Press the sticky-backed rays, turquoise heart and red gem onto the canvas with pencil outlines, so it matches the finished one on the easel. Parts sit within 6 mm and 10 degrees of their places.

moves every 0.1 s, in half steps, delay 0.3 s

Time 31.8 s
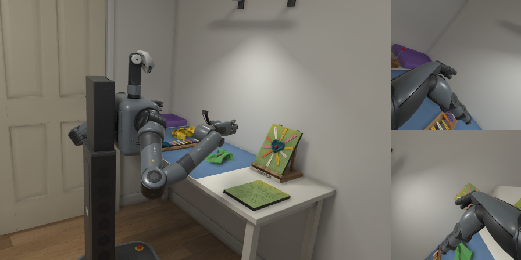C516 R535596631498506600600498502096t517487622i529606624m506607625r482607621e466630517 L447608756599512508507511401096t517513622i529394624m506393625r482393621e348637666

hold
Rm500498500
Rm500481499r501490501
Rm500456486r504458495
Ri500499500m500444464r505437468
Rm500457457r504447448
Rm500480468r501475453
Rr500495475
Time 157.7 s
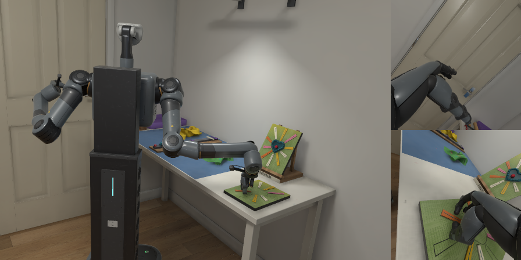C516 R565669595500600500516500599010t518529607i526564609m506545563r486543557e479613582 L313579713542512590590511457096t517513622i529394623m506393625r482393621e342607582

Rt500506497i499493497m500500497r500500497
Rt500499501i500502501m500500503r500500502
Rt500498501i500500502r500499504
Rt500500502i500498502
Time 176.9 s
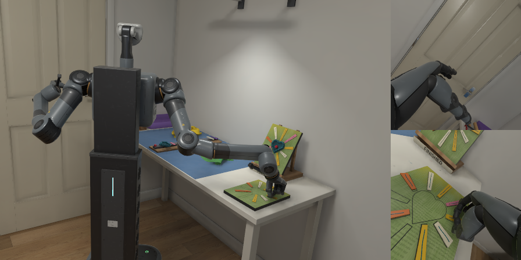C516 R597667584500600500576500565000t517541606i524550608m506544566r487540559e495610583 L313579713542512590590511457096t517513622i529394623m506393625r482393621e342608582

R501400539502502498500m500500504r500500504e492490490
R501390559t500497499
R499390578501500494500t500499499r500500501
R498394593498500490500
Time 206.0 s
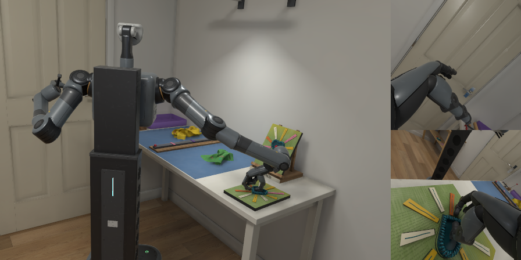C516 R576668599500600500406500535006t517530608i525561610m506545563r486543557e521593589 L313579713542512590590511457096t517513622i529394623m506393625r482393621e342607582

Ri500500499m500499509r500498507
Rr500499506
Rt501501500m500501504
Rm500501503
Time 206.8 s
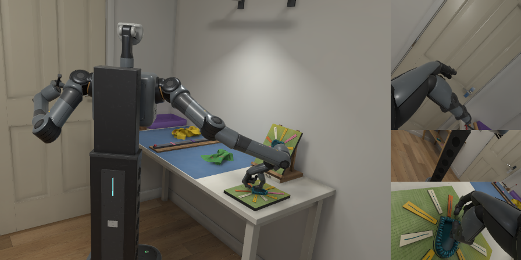C516 R576666599500600500406500535005t517531608i525561609m506544574r487540566e521592588 L313579713542512590590511457096t517513622i529394623m506393625r482393621e342607582

R495472579495466485500
R494472600492456473500
R487476607492452463500e493494487
R483480608492452457500
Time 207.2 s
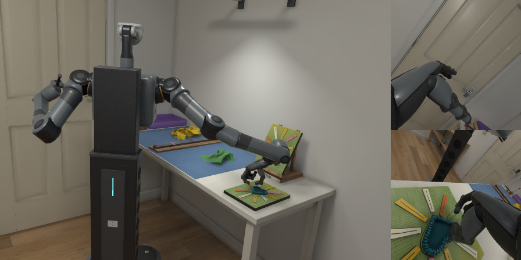C516 R576661608504600499403504523012t517527608i526566609m506544575r487540567e520591587 L313579713542512590590511457096t517513622i529394623m506393625r482393621e342607582

R481482605494452454500
R478484603494450454500
R476488602492450457500
R473490607491448461500e528490524
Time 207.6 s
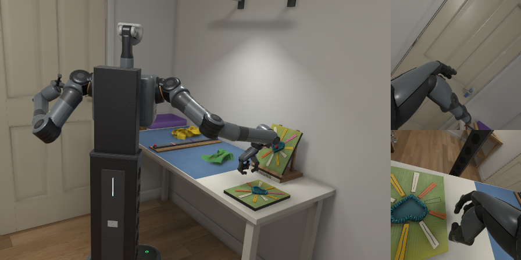C516 R574656631533594498406533487012t517527608i526566609m506544575r487540567e519588584 L313579713542512590590511457096t517513622i529394624m506393625r482393621e342607582

R469490607489446472500
R467488610488442482500
R465488606484442491500
R460490605482442494500
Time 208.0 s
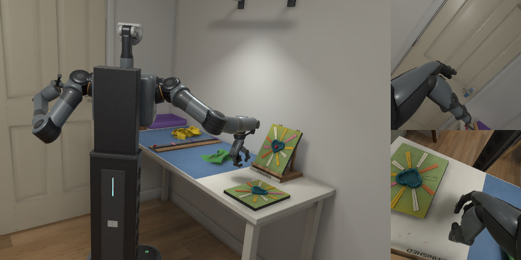C516 R570653654559580510432556453012t517527608i526566609m506544575r487540567e526585589 L313579713542512590590511457096t517513622i529394623m506393625r482393621e342607582

R454490605482440492500
R451492601481440490500
R446494596481440490500e531494591
R443494591481440488500e522502587
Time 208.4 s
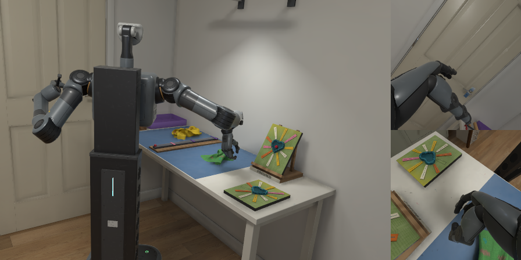C516 R561651677557578526464553423012t517527608i526566609m506544575r487540567e537581607 L313579713542512590590511457096t517513622i529394623m506393625r482393621e342607582

R438496588482440486500
R434498587484440485500e510502588
R429498584484438485500e506492591
R425500578484438483500e501488594
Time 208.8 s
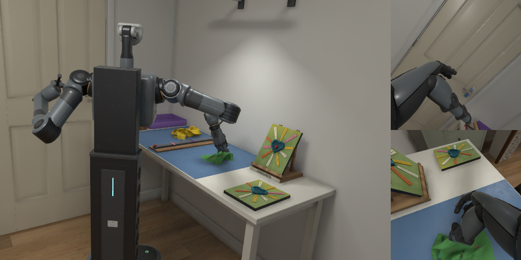C516 R549650698549578540508542409012t517527608i526566609m506544575r487540567e542581627 L313579713542512590590511457096t517513622i529394623m506393625r482393621e342607582

R422502573484440483500e494496590
R417504570484440483500e487500589
R417504566479440488500e483498586
R418504564468442495500e480492584
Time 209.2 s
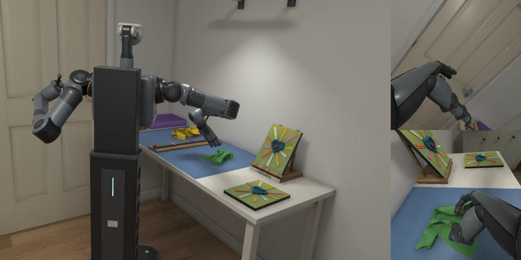C516 R533650716538578550552527419012t517527608i526566609m506544575r487540567e542580647 L313579713542512590590511457096t517513622i529394623m506393625r482393621e342607582

R419504559461442499500e474490584
R421506557457444501500e469488581
R418508553453444502500e465498573
R417508550453444502500e459498573
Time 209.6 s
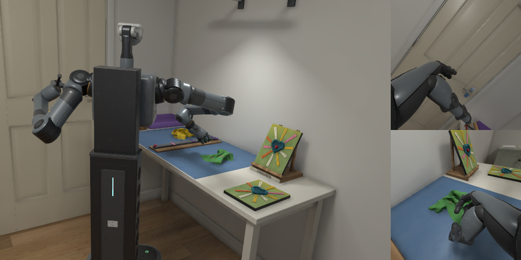C516 R514652730521585548584509447012t517527608i526566609m506544575r487540567e538579665 L313579713542512590590511457096t517513622i529394624m506393625r482393621e342607582

R414510548456444504500e455496572
R410512547460444503500
R413518540467446501500
R423520532478450501500
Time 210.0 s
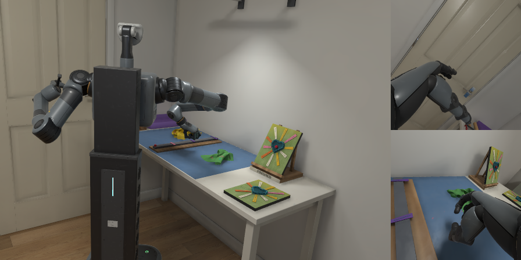C516 R495654740505597523599498486012t517527608i526566609m506544575r487540567e529578681 L313579713542512590590511457096t517513622i529394623m506393625r482393621e342607582

R436520525486460501500
R451522517494470501500
R468518511498480500500
R485514505500490500500
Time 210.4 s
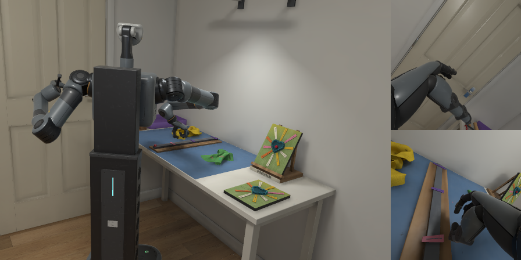C516 R477658748500600502597499525012t517527608i526566609m506544575r487540567e519581691 L313579713542512590590511457096t517513622i529394623m506393625r482393621e342607582

R494508501
hold
R502500500
hold
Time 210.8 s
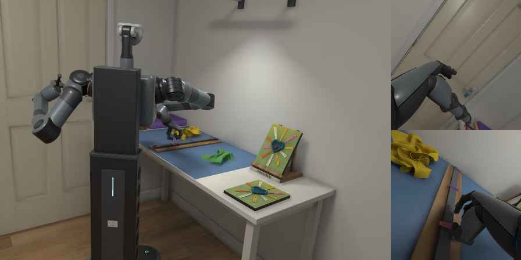C516 R471661750500600500593500537012t517527608i526566609m506544575r487540567e517582693 L313579713542512590590511457096t517513622i529394623m506393625r482393621e342607582

hold
hold
R495516495500498500500
R488532492500496500500
R490530494
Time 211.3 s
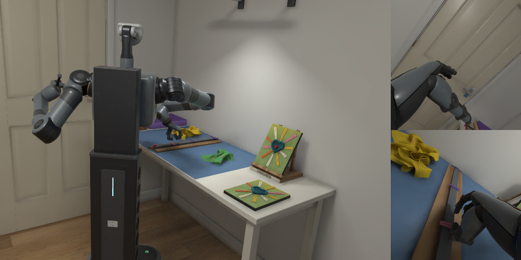C516 R471662750500600500593500536012t517527608i526566609m506544575r487540567e517582693 L313579713542512590590511457096t517513622i529394623m506393625r482393621e342607582

R496520499500498500500
R500514502
R502512500
hold
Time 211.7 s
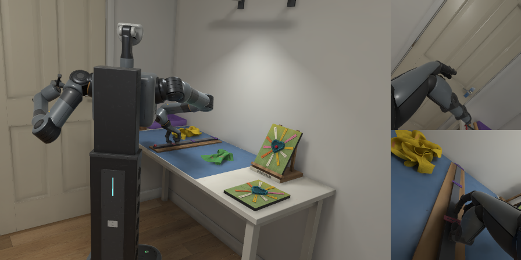C516 R469667749500600500592500538012t517527608i526566609m506544575r487540567e515585693 L313579713542512590590511457096t517513622i529394623m506393625r482393621e342607582

R502508500t500499501
Rt500504501i500496500
hold
Ri500496501
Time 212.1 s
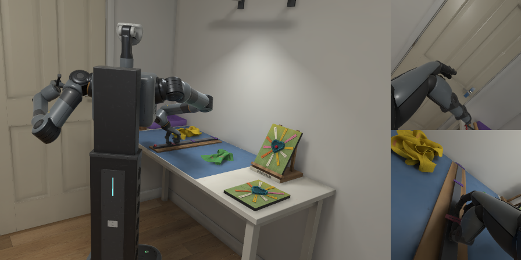C516 R469668749500600500592500538011t517527607i526566608m506544575r487540567e515585693 L313579713542512590590511457096t517513622i529394623m506393625r482393621e342607582

Ri500496501
Ri500496501
Ri500495500
Rt500502501i500495500
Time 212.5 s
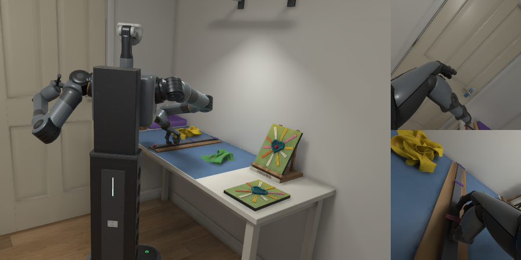C516 R469668749500600500592500538006t517530607i525562609m506544575r487540567e515585693 L312579713542512590590511457096t517513622i529394623m506393625r482393621e342607582

Rt500503501i500495500
Ri500495501
Rt500500501i500501500
Rt500501499i500498498
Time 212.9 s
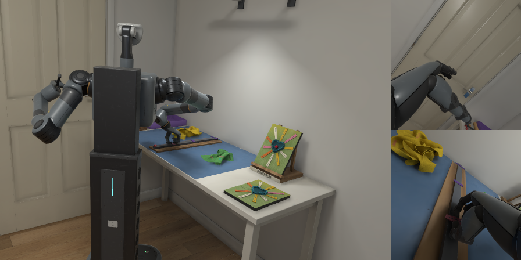C516 R469668749500600501592500538002t517532607i525556609m506544575r487540567e515585693 L312579713542512590590511457096t517513622i529394623m506393625r482393621e342607582

Rt501503498i500497497m500500497r500500498
Rt500502499r500500497
Rt501503500i500496499m500500497
Rm500500497r500500497
Rt501505499i500495498m500500497r500500497
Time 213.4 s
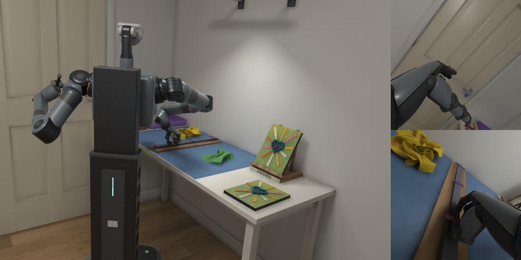C516 R469668749500600501592500538002t517532606i525556608m506544573r487540565e515585693 L313579713542512590590511457096t517513622i529394623m506393625r482393621e342607582

hold
R502502498t501506499i500494498m500500497r500500497
R500492498
R503482495500502500500
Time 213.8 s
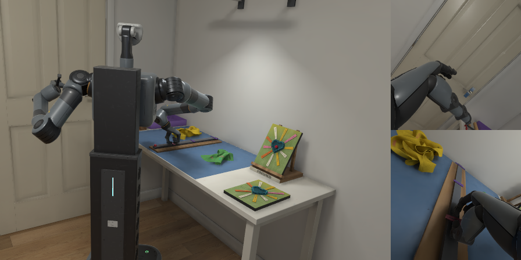C516 R469668749500600501592500538002t517532606i525556608m506544569r487540562e515585693 L313579713542512590590511457096t517513622i529394623m506393625r482393621e342607582

R508474492500506500500i500494496m500500497r500501498
R522470479504516501500
R535470463511526502500
R553472445520538499500t501506497m500501498r500501498
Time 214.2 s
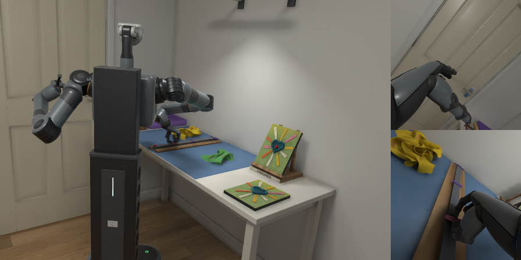C516 R470665748500600500593500537001t517532608i525556609m506544567r487541559e516584693 L313579713542512590590511457096t517513622i529394623m506393625r482393621e342607582

R566474430535548500500e553474453
R570478421545550500500e555472444
R567482417551550501500e550476441
R567486415551550501500e540476448
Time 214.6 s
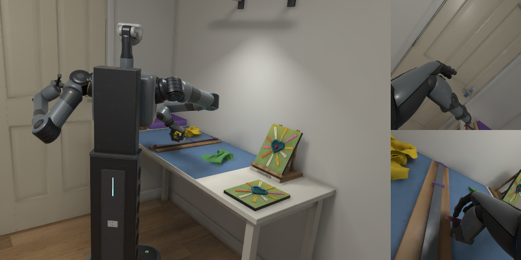C516 R481658738501599516599497510002t517532608i525555609m506545564r487542557e526579685 L313579713542512590590511457096t517513622i529394623m506393625r482393621e342607582

R567488415551552499500e534480451
R570490412541554501500
R571490408528556504500
R575490405516558507500
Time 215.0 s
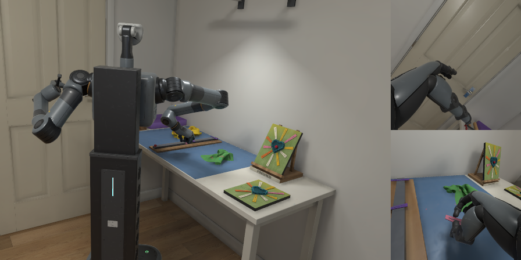C516 R496654721513586549596501472002t517532608i525555609m506545563r487542556e535574673 L313579713542512590590511457096t517513622i529394623m506393625r482393621e342607582

R574492403508558508500
R574494403504560509500
R572494402504560509500
R570496402504558507500
